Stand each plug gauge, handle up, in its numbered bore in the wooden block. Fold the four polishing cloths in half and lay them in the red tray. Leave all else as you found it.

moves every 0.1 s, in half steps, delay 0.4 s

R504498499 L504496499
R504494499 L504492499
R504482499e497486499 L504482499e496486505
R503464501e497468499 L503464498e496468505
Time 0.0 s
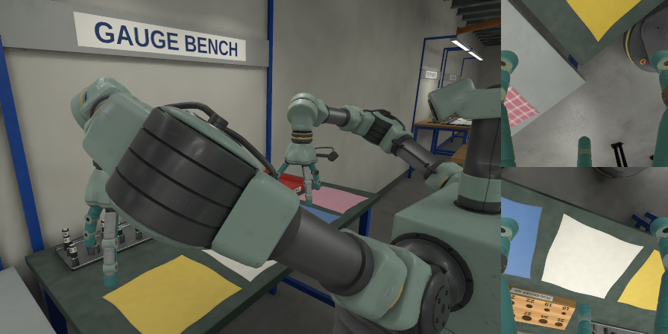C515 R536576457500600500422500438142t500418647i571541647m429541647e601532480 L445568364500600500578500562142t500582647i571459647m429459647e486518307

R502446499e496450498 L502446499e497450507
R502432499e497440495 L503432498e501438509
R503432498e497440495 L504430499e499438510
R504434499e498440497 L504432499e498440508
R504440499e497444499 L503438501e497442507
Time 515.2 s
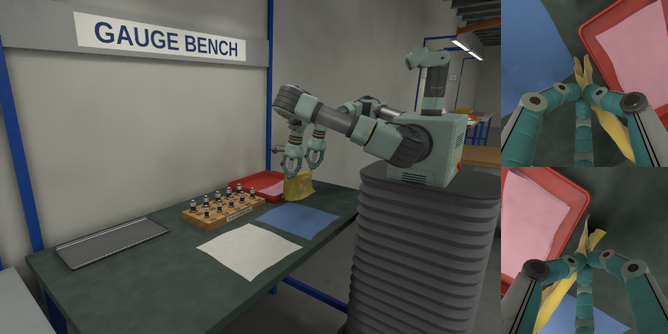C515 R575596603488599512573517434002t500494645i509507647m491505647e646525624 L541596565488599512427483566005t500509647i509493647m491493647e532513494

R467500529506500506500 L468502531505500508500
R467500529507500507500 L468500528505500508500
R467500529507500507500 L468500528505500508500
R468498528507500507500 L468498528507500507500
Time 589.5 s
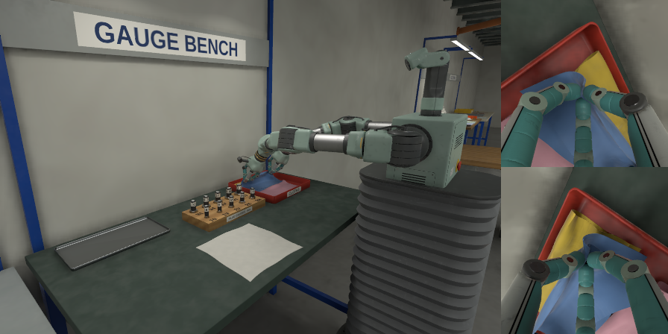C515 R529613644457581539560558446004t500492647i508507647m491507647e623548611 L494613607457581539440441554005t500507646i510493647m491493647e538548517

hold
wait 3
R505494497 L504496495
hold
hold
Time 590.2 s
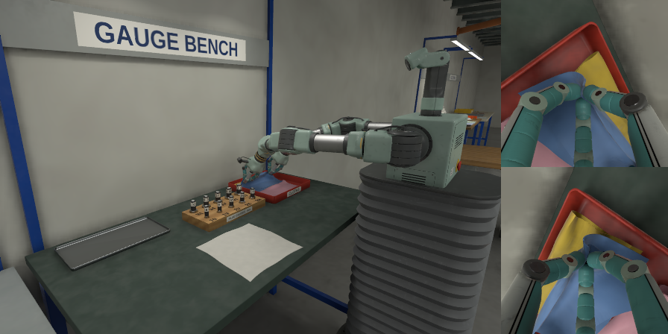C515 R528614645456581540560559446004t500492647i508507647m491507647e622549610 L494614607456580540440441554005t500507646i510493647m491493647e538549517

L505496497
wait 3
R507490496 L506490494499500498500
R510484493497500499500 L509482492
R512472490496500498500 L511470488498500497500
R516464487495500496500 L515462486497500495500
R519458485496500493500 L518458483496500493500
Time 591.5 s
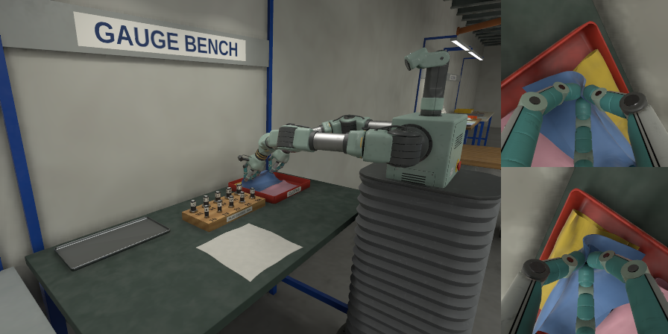C515 R530611644457582538561558445004t500492647i508507647m491507647e624546612 L495611606457582539439442555005t500507646i510493647m491493647e537546516

R525452479493500493500 L523454477493500493500
R526450478493500493500 L525450476493500493500e502458492
R528452477493500493500 L527452475493500493500
R527452475493500493500 L527450475493500493500
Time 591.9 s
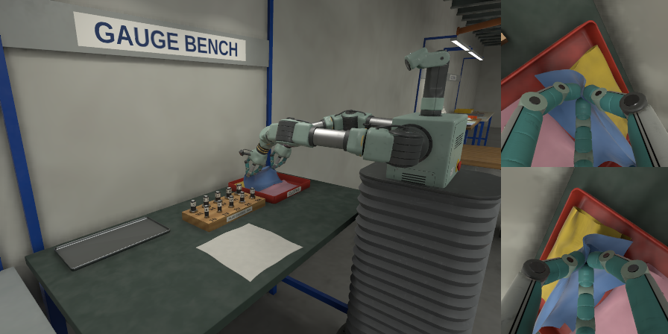C515 R532604641460584536563554444004t500492647i508507647m491507647e626540613 L498604603460584536437446556005t500507646i510493647m491493647e536540514

R528452477493500493500 L527452475493500493500
R528454474495500492500 L528454474495500492500
R530456473495500492500 L530456473495500492500
R534462468495500492500 L534460468495500492500
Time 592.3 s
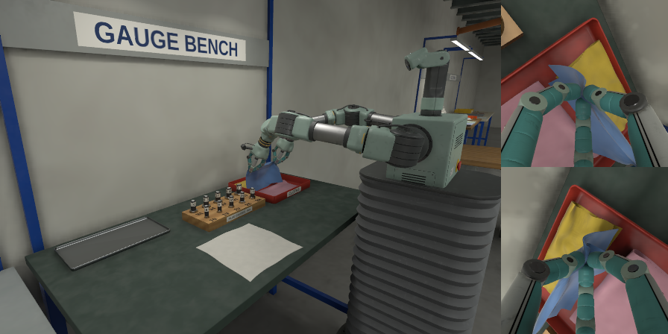C515 R536597638463587533565550442004t500492647i508507647m491507647e628534614 L502597600463587533435450558005t500507646i510493647m491493647e535533511

R537464469493500493500 L536464467493500493500
R538468468493500493500 L537468466493500493500
R537468469494500494500 L537470466494500494500
R532476472496500493500 L532476472495500496500
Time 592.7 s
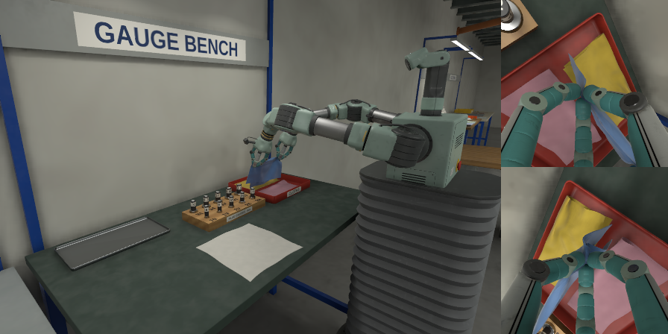C515 R540590634467589530567545440004t500492647i508507647m491507647e630528615 L506590596467589530434455560005t500507646i510493647m491493647e535527509

R525480479 L525482479495500496500
R517488486496502498500 L515488486
R511494491 L509490492499502498500
R507498493496500501500 L508492495499504498500
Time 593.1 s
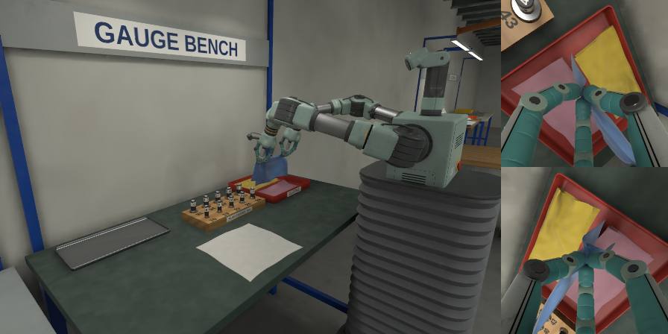C515 R546585629470592527568540439004t500492647i508507647m491507647e634523616 L511585591470592527432460561005t500507646i510493647m491493647e534522505

R509500492496498501500 L510490493498506501500
R512502490494498502500 L512488492497508502500
R516502487493498504500 L514486488497512502500
R517502486492498505500 L517484489497514502500
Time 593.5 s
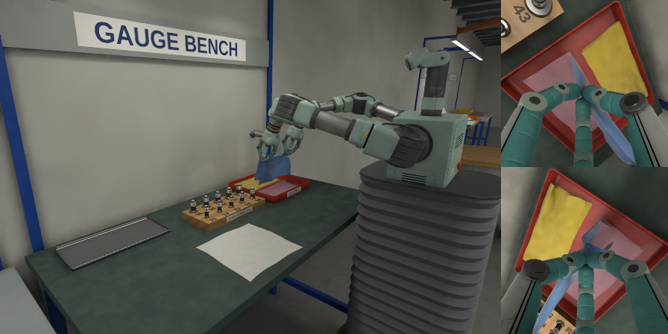C515 R549583627472593525569538438004t500492647i508507647m491507647e636521617 L514583589472593525431462562005t500507646i510493647m491493647e534519503

R519504485489498505500 L520480487496516501500
R521506481487498506500 L523478487494518502500
R525508479484498505500e527514518 L524476486494520502500
R527508475484496508500 L528476484494522502500
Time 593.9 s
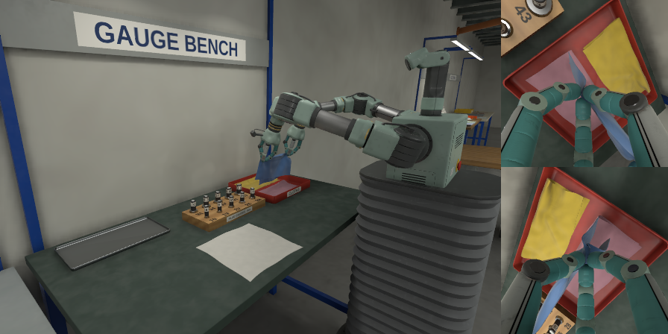C515 R550584625471593522569536437004t500492647i508507647m491507647e638521618 L516582588472593525434463565005t500507646i510493647m491493647e534518502

R528506474482496509500 L530474483494524502500
R529508471479496509500 L533472481492526503500
R531508470479496509500 L536470481491528504500
R532510469478496510500 L537468480491530504500
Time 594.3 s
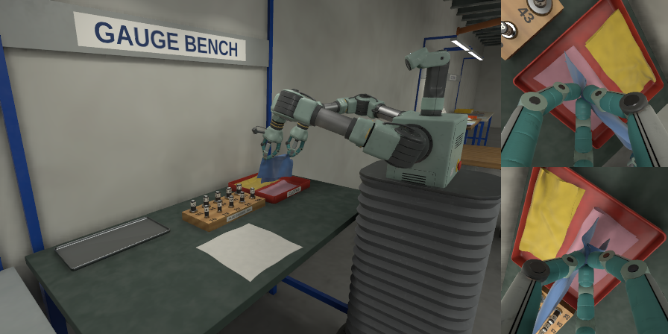C515 R552585623468593517569535436004t500492647i508507647m491507647e642523621 L518579586474593525440464571005t500507646i510493647m491493647e534516501

R533510466478496510500 L538468482491532504500
R533510464476494511500 L540468481491532504500
R534510461476494511500 L543466481491534504500
R534510461476494511500 L544466480489534502500
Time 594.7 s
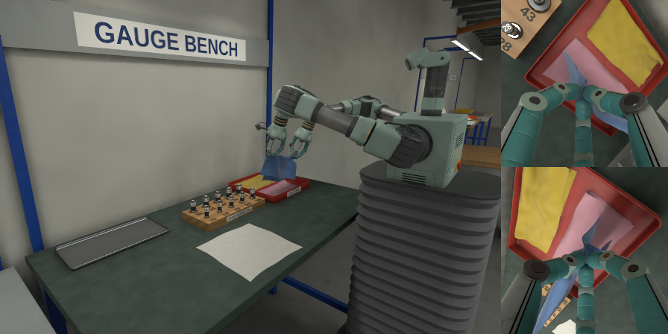C515 R557586619464593507568531434004t500492647i508507647m491507647e649526625 L523576584476594525451466580005t500507646i510493647m491493647e535512498

R536510460474494512500 L546466479491534504500
R535510458473494510500 L547466481491536504500
R535510458473494510500 L549466480491536504500
R534510456473496510500 L550466481489536502500
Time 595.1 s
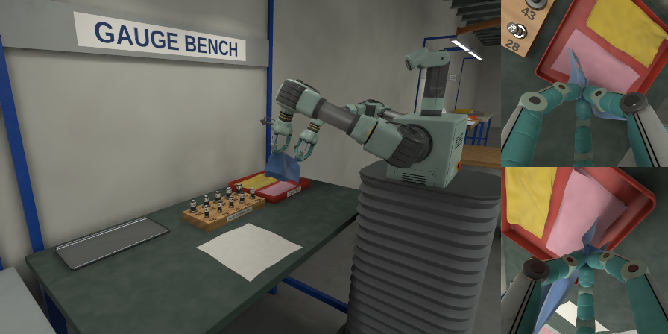C515 R562588613458590493569526432004t500492647i508507647m491507647e656531629 L530570581479595524468470590005t500507646i510493647m491493647e536508496

R532508455474496512500 L550468481488536503500
R532508455474496512500 L550468481488536503500
R531506456474494512500 L548470483489536505500
R529506457474494512500 L548470483491534504500
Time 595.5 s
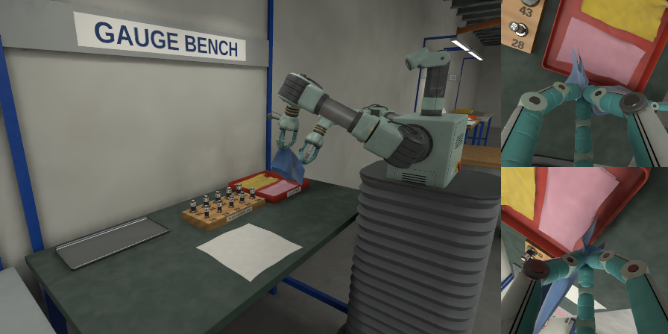C515 R567590606453586479569521431004t500492647i508507647m491507647e664538632 L537565578481596523487475596005t500507646i510493647m491493647e537503495

R529506457474494512500 L548472483491534504500
R528506455474494512500 L547472484489534502500
R527506458476494511500 L548474485489534502500
R525504457478494510500 L546476486491532504500
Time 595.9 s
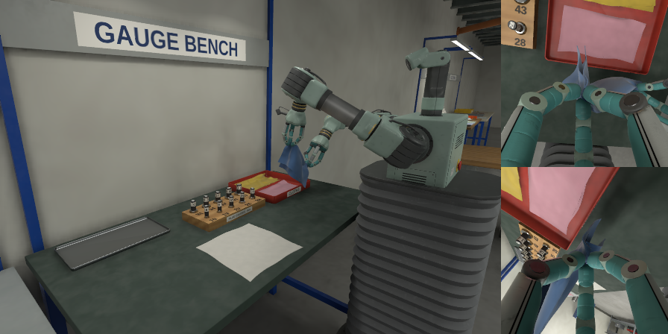C515 R572592599448579466570515430004t500492647i508507647m491507647e671544634 L545560575484597520507481598004t500507646i510493647m491493647e540499494

R524504460478496510500 L544478488492530503500
R522502461479496509500 L541478485492528503500
R521502462479496509500 L539480486492526503500
R517500465481496508500 L537482487492524503500
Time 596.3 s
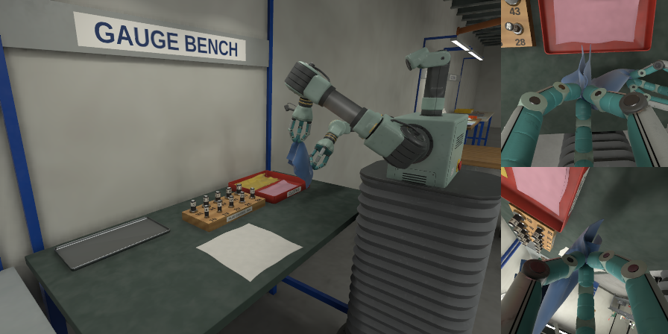C515 R576593593445571455571511430004t500492647i508507647m491507647e678552635 L552557573485597518524486596004t500507646i510493647m490493647e542495495

R517500467483496507500 L536484489494524502500
R516498470486496507500 L531486489494520502500
R515500471487498506500 L528486491494518502500
R512498475487498506500 L523488492494516502500
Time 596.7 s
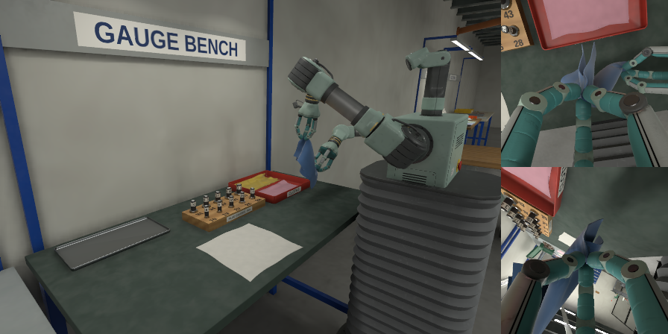C515 R580593587443562446572506431004t500492647i508507647m491507647e682557634 L559554572486598516540491591004t500507646i510493647m490493647e545492495

R510500479489498505500 L522488493497514502500
R510498482491498504500 L519490492498512501500
R506498484 L514492493498510501500
R506498487497498502500 L510494493
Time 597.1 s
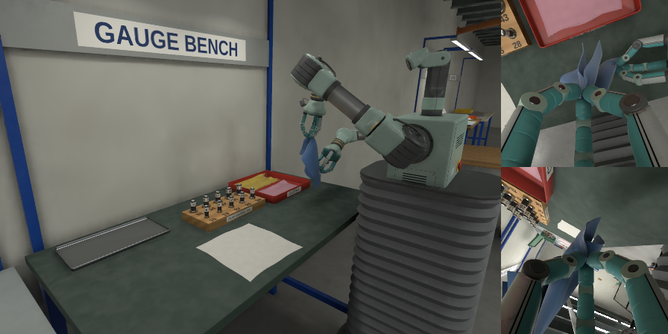C515 R582594582442554439573503432004t500492647i508507647m491507647e685562634 L564551570487598514551495586004t500507646i510493647m490493647e547490496

R502498489 L507496496498506501500
R501498494498500501500
L502498496
hold
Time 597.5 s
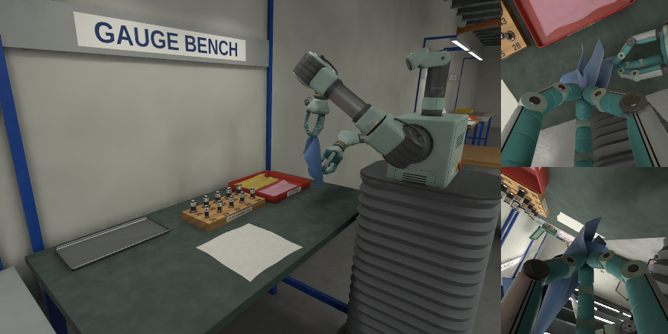C515 R584594579441549435574501433004t500492647i508507647m491507647e687564633 L568550570487598513558497581004t500507646i510493647m490493647e549488497

hold
hold
hold
R499498496 L499498496
